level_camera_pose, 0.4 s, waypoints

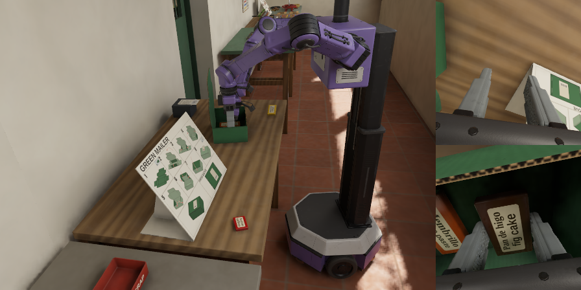R -2 740 1512, -24 97 1, -3 0 -100, 55. L 5 589 1273, 0 100 0, -2 0 -100, 45. Base. Camera 781, -4 48 88, 100 8 0
R500685628476597501497500400055 L501647568500600500498500400045 B500500500

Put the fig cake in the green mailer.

R499690628476597501498500400068 L501647568499600499497499400045 B500500499
